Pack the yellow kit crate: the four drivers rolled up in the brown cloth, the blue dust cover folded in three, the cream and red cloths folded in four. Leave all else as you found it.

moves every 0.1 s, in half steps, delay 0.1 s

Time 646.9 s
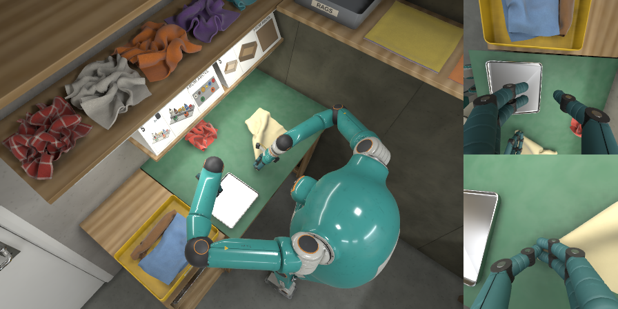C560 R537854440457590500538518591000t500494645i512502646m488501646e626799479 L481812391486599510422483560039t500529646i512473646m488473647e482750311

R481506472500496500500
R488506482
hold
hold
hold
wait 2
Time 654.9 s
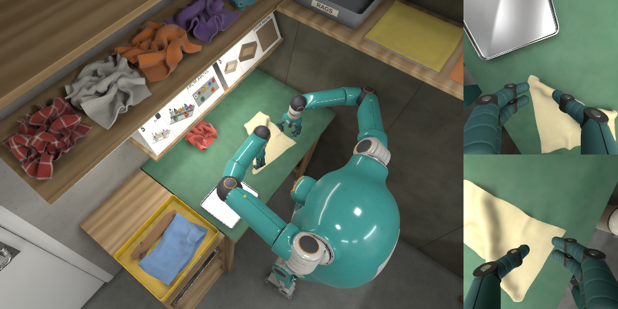C560 R576836481498600506593504464035t500473646i512525647m488526647e652775485 L532836438495600504448494585035t500527646i512474646m488474647e504767369

R514516495496536499500 L507516497499468494500
R514516495496534499500 L508516499499468494500
R515516496496534499500 L508516499498468496500
R514514498496534499500 L508516499498470496500
R511512495496528499500 L507514497498474496500
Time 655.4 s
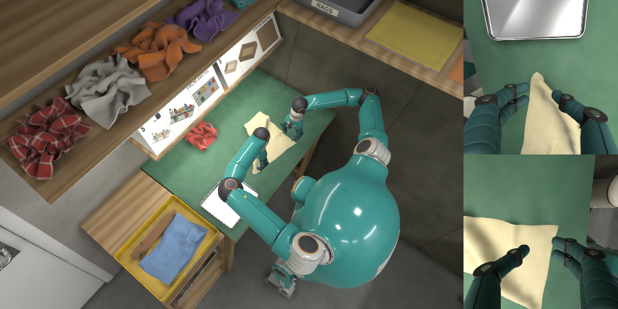C560 R580841480499600502576502435035t500473646i512525647m488526647e654775484 L534840437498600501424498565034t500526646i512474646m488474647e505770370

R507510497497520500500 L504510498500482497500
R504506498498512499500 L503504500500490500500
hold
R500500500500500500500 L500500500
hold
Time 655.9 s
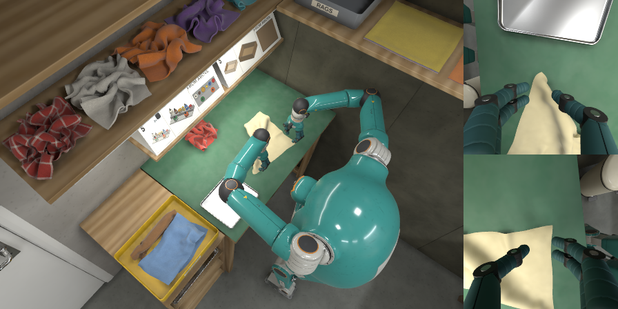C560 R582843479500600500564500423035t500473646i512525647m488526647e656776484 L535842437500600500415500553034t500526646i512474646m488474647e505772370

hold
hold
R499504502 L500506500
R499510502500498500500 L500512500
R498518503 L500520500
R498524506500498500500 L500524500
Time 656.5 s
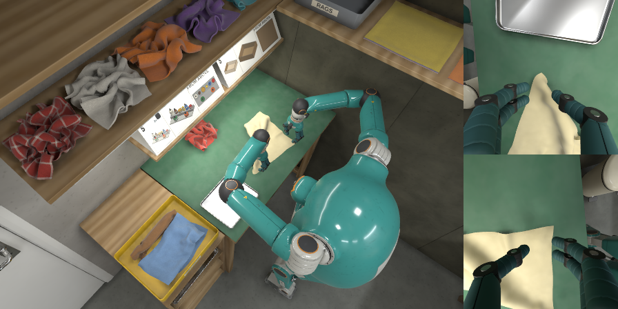C560 R582844479500600500565500424035t500473646i512525647m488526647e656777484 L535844437500600500416500554034t500526646i512474646m488474647e505773370

R498526506 L498528499501502498500
R498524503500498500500 L498528499
R498524503500496500500 L498526499
R498524503 L500526500
R498520503 L500522500
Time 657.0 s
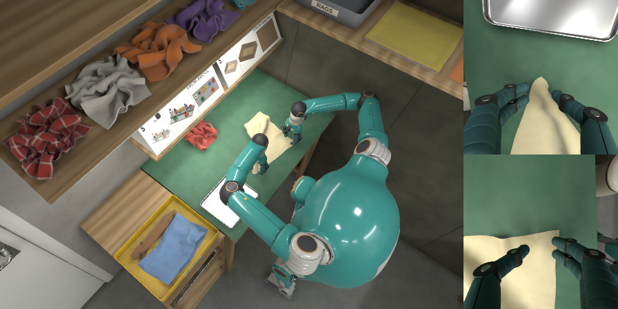C560 R581851481500600500567500426035t500473646i512525647m488526647e655780483 L535852436500600500416500554034t500526646i512474646m488474647e506777369

R498514503 L500514500
R499508502 L500506500
hold
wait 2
L500502500
R500502500
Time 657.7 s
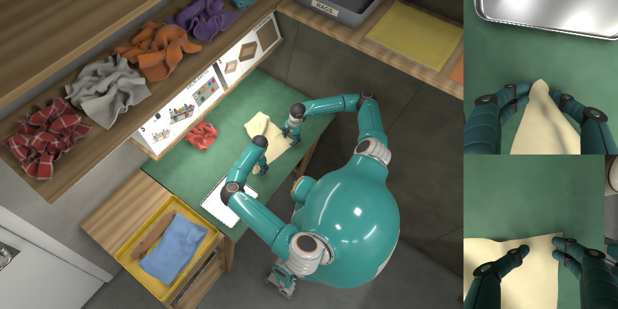C560 R581854481500600500567500426035t500473646i512525647m488526647e654782483 L535854437500600501416500554034t500526646i512474646m488474647e507779369

L500502500
R500504500 L500502500
hold
R500504500 L500502500
Rt500502499i500498499m500498499 L500504500t500498500i500501500m500501500
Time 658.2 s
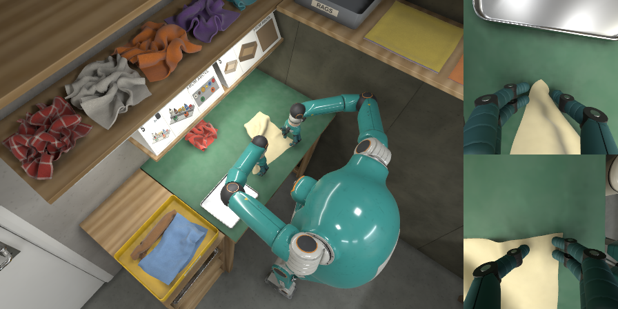C560 R581854481500600500567500426035t500473646i512525647m488525647e654782483 L535855437500600501416500554034t500526646i512474646m488474647e507779369

R501504498t500506499i500495499m500496499 Lt500494498i500503499m500504499
R504502498m500495499 Lt500499500i500501500m500501500
R505502496t500505499 Lt500496499i500503500m500503500
R504502495t500504499i500496500m500497500 Lt500496499i500503499m500503499
R502502497t500504499i500496500m500497500
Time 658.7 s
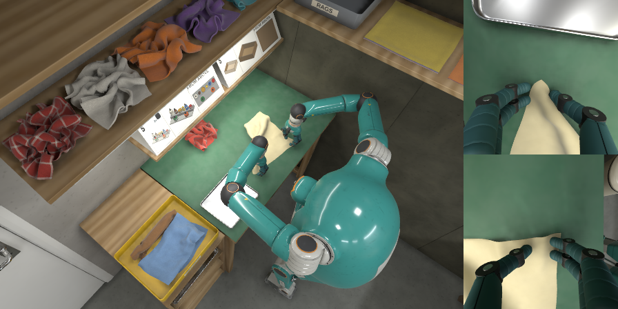C560 R581854480500600500567500426027t500478645i512522646m488521646e654782483 L535855436500600500416500554029t500522645i512476646m488477646e507779369

R504502498 Lt500496499i500504499m500503499
R504502498t500503500i500497500m500498500 L500502500m500502500
R502502497t500503500m500498500 Lm500502500
R502502497i500498500m500498500 L500502500t500498500m500502500
R505502496t500503500i500497500m500498500 Li500501500
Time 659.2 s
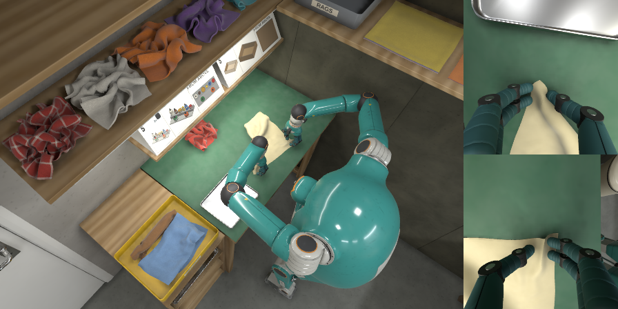C560 R582854480500600500567500426019t500482644i512518646m488518646e655782483 L535855436500600500416500554021t500518644i512480645m488480645e507779369

R505502496m500498500 Lm500502500
R502504497t500503499i500498500 Lt500499500i500501500
Rt500503499m500498500 Lt500499500i500501501m500503500
Ri500498500
Lt500499500i500501500
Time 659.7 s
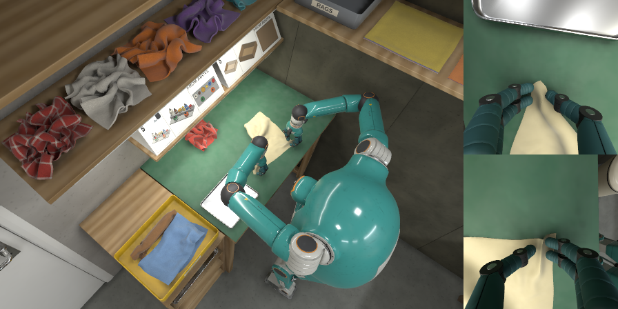C560 R583855479500600500567500426014t500484644i512514645m488515645e656782483 L535855436501600500416500554018t500516644i512481645m488480646e507779369

R500502500t500502500m500499500 Lt500498500i500502500m500503500
hold
Rt500502500m500499500 Lm500502500
Rt500503500i500499500 Lt500498500i500503500m500503500
Rt500503499i500498500m500498500
R500502500t500504499 Lt500498499i500504499m500504499
R500500500t500504499i500497500m500498500 L499500502t500497499m500504499
Ri500497499
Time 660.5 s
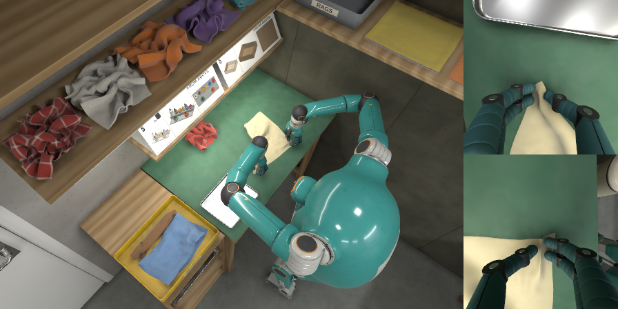C560 R583854479500600500567500426008t500487644i512513645m488512645e656782483 L535855436501600500416500554012t500513644i512485645m488483646e507779369

Rm500498500 Li500502500m500503500
Rt500502500i500497500m500498500
Ri500498500 L500500500t500499500m500502500
Ri500498500m500498500 Li500502500
Rt500502499i500497499m500498499 Lt500499500m500502499
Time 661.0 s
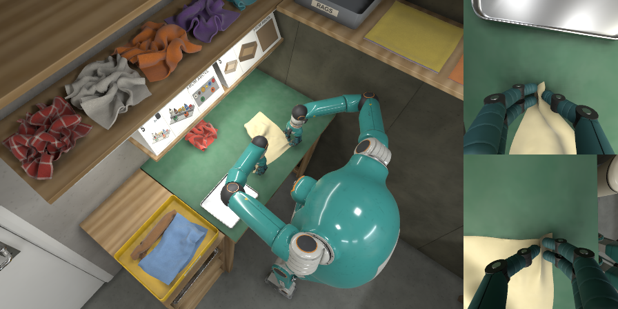C560 R583854479500600500567500426003t500490643i512510645m488510645e656782483 L535855437500600501416500554007t500511643i512487645m488487645e507779369

Lt500498500
Rm500498500 Lm500502500
Li500501500
Rt500501500m500499500 Lm500502500
Lt500499500i500502500
Rt500505499i500496499m500496499 Lt500495498i500505498m500505498
Rt500511496i500491497m500492497 Lt500489496i500509497m500509497
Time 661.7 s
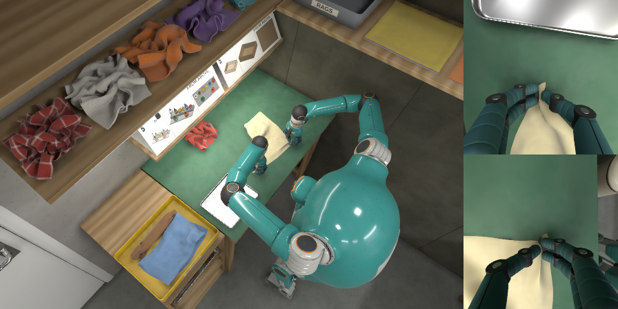C560 R583854479500600500567500426000t500492643i512508645m488508645e656782483 L535855437500600501416500554003t500509643i512489645m488489645e507779369

Rt500512494i500490496m500491496 Lt500489495i500509497m500510497
Ri500490496m500491496 Lt500490495i500508497m500509497
Rt500511494m500490496 Lt500490495i500509497m500510496
Rt500511495 Lt500489495
Rm500491496
hold
Ri500491496 Li500509496
Rm500490496 Lm500510496
hold
L498502499
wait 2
R500492503500498500500 L499490502500506500500
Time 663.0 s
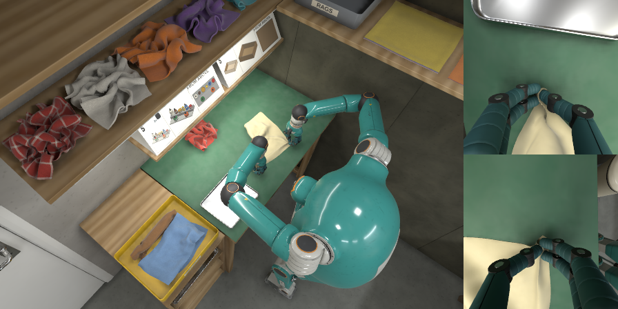C560 R583854479500600500567500426000t500494643i512506645m488507645e656782483 L535855436500600501416500554000t500506643i512492645m488491645e507779369

R499480504 L498480503500510500500
R497466508500498500500 L498466506499514502500
R493460510500496500500 L499456509497518500500
R488456513 L497452508500518500500
R488456513500498500500 L495454506500516500500
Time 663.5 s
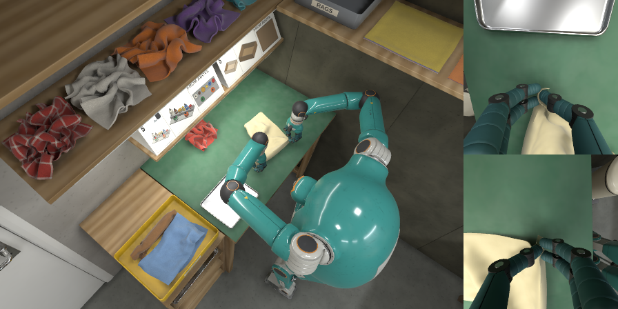C560 R582848480500600500569500427000t500494643i512506645m488507645e656779484 L535848438500600500422500563000t500506643i512492645m488492645e507775370

R486454512500496500500 L495454506500514500500
R486454512502496501500 L494454505499510502500
R483456513503492502500 L495454504502500504500
R483458513505490504500 L495456504504492505500
R483456513504490505500 L495456504504490505500
